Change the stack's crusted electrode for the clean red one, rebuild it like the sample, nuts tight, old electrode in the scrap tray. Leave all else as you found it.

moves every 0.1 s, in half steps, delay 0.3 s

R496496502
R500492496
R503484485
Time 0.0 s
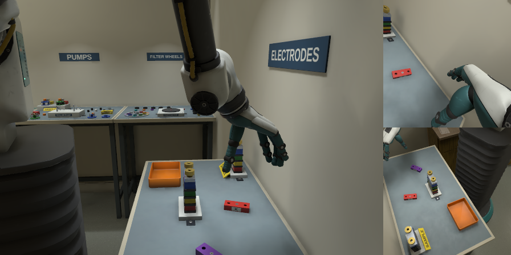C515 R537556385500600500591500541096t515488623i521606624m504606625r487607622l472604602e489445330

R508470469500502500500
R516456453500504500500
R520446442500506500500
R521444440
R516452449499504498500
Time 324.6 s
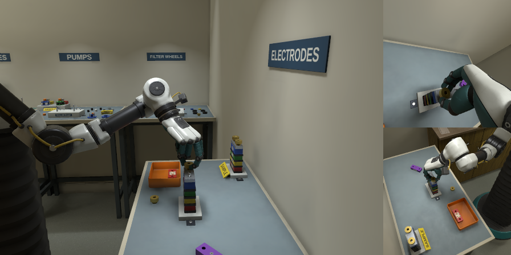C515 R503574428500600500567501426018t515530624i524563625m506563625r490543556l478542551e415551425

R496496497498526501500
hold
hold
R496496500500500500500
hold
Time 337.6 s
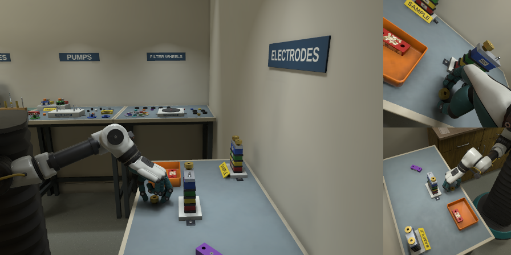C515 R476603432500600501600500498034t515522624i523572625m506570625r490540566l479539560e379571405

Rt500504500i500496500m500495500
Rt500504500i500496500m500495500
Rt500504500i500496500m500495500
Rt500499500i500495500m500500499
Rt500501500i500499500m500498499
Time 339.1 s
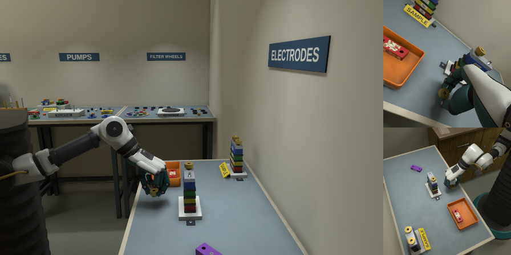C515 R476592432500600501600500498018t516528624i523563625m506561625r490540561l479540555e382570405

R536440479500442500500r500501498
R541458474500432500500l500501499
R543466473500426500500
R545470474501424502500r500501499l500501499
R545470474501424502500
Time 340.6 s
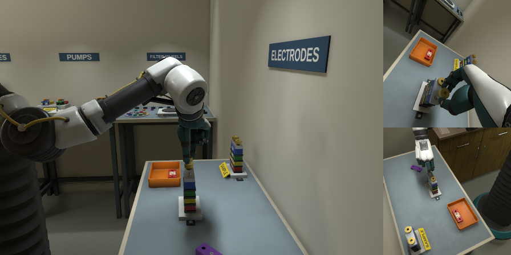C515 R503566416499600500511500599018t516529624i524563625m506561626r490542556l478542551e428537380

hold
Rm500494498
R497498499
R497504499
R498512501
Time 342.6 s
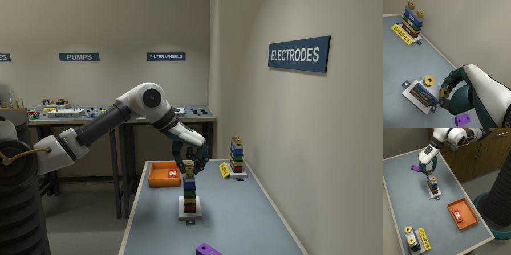C515 R503572416500600501600500504018t515530624i524563625m506561626r490543556l478542551e410557391

R498498501498610501500
R497498499498612501500
R498498501498612501500
R496496500498580501500
R496496500500538500500
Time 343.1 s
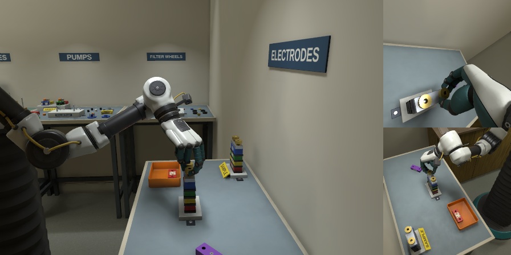C515 R503572416500600501559501419018t515529624i524562625m506560625r490543556l478542551e418551417

hold
R497496499
hold
Rt501511497i499496499m500495498
R498498501500498500500t500503500i500499500m500499500
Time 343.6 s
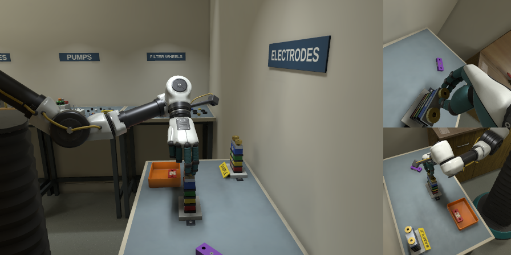C515 R503572416500600500516500401018t515528624i524562625m506560625r490543556l478542551e423545422

R498498501500486500500t500499500i500502500m500502500
R498498501500458500500t500497500i500504500m500504500
R498498501500428500500t500496500i500505500m500504500
R496496500499406498500i500503500m500503500
R496494500499394498500t500499500m500504500r500499502l500499501
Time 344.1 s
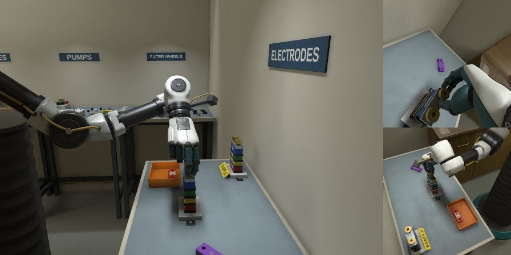C515 R503572416500600500529501404022t515526625i524564625m506563626r490543556l478542551e421547421

R496496500499388498500t500501500i500501500r500499504l500498504
R498494501500388500500r500498507l501497504
R496496502500390500500l501499505
R497496504502390499500r500500502
R496496502502390499500r500500502l501500503
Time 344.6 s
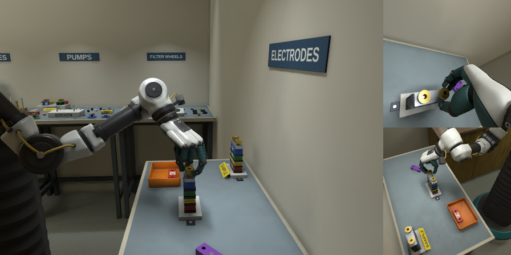C515 R503572416500600500593500464028t515524625i524568625m506568626r490541560l478540554e411558402

R498494501502390499500r500500502l500500502
R498496501501392502500m501500500
R498496501501394502500r500500502l500500502
R500496500503398501500l501500501
R500494500503404501500
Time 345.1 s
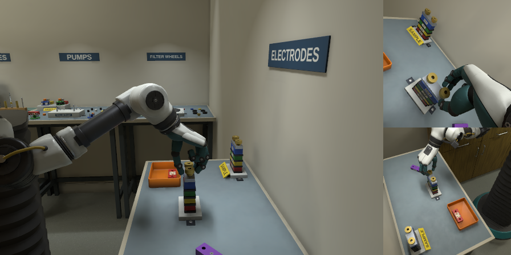C515 R503572416500600499587500549028t515525625i524568625m506568626r490541564l478539558e412552379

R498494501503436501500
R497494504502472499500
hold
hold
hold
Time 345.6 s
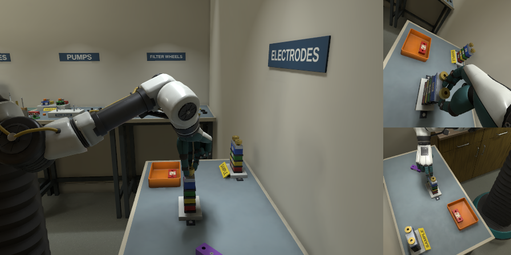C515 R503572416500600500530500595028t515525625i524568625m507568626r490541565l479539559e422541376

hold
Rt500506500i500496500m500494500
R500496500500502500500i500495500
Rt500506500m500494500
R497496499500504500500t500500499i500495500m500500499
Rt500505498i500498499m499496498
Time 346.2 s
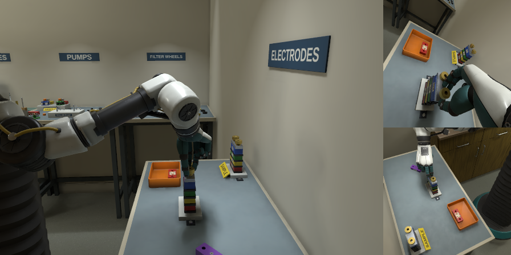C515 R503572416500600500530500595023t515527625i524566625m507565626r490541565l479539559e423541376

R497498499500506500500t501511497i499496499m499493497r500500498l500500498
R497496499500528500500t501515496i499495498m499491497r500500497
R496496500498556501500t501511498m500494498l501500497
R496496500498580501500r500500497
R496498502500594500500t501510497r500500497l501501498
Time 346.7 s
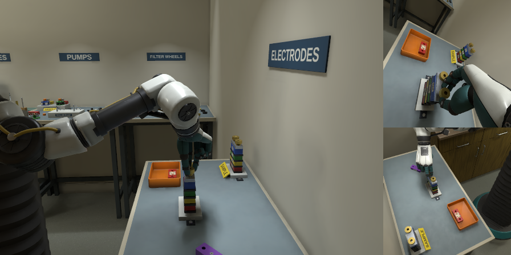C515 R503572416500600501534500594019t515530624i524564625m506563625r490541564l479539558e421542375

R496498502499602498500t501512496i499494498m500492497l500500498
R498498501499608498500t501514496i499493498r500500497l500500498
R498498501500612500500i498492498m500491497l500500498
R498496501500614500500t501515496r500501497l500501498
R500498500498614501500l500501498
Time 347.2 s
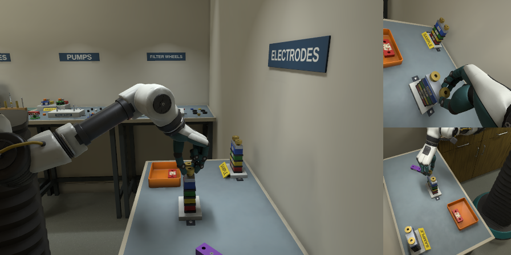C515 R503572416500600500590500543018t515531624i524564625m506564626r490541560l479540555e411553380

R499498498498614501500r500501498l500501498
R497498499498614501500
R497498499498614501500
R499498498498614501500t501516495i499494498m499493497r500501499l500501499
R499498498498610501500
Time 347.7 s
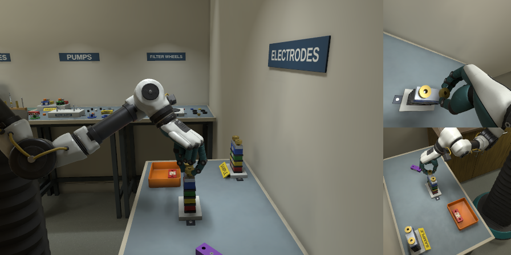C515 R503572416500600501585501447018t515530625i523563625m507562626r490542557l478541552e413556409

R496496497498578501500
R496496497
hold
R496496497499500498500
hold
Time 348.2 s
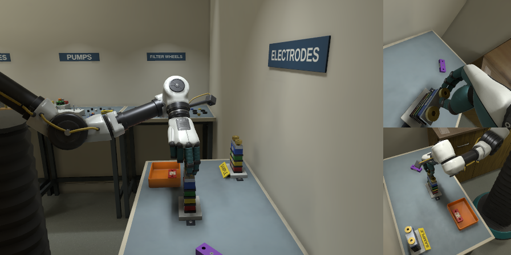C515 R503572416500600500517500401018t514529624i523562625m506562625r490542556l478542551e423545422

hold
R496496502500500500500
hold
R497496499
hold
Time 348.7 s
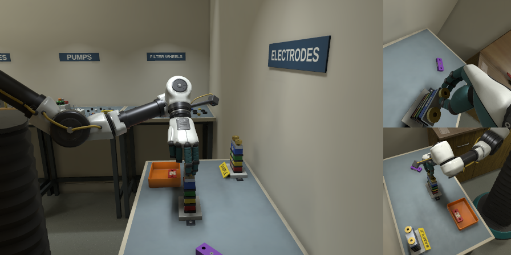C515 R503572416500600500516500401018t515529624i523562625m506562625r490542556l478542551e423545423

R496496502500500500500
hold
hold
hold
R496496497500496500500t501513496i499495498m500494498
R498498496500488500500t500505499i500498499m500498499
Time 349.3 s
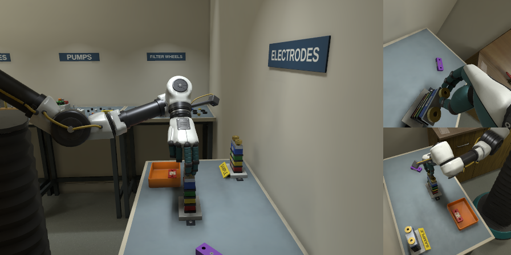C515 R503572416500600500515500401018t515530624i524563625m506563625r490542556l478542551e423544423

R498498496500462500500t500499500i500501500m500501500
R498496496502434499500t500497500i500503500m500503500
R496496497502410499500t500497500i500505500m500505500
R497496499499396498500i500503500
R498496501499390498500m500502500
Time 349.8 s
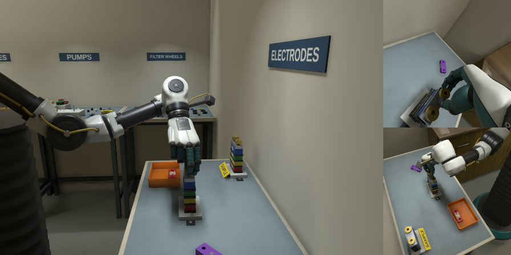C515 R503573416500600500540500408022t515527625i524564625m506564625r490542556l478542551e419549419

R498496501499390498500m500502500r500499502l500499501
R496496502500388500500m500501500
R497496504500390500500r500500503l501499504
R497494504502390499500r500500504l501499503
R496496502503390501500i500501501r500499503l501498504
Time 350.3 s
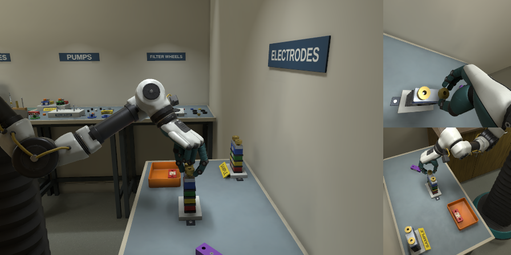C515 R503573415500600499598500479028t515525625i524568625m506569625r490542557l478541551e410558397

R496496502503390501500r500497504l500499504
R498496501503394501500r500498504l500499504
R500494500503398501500l500500503
R500494500503400501500
R499494503502426499500r500501501
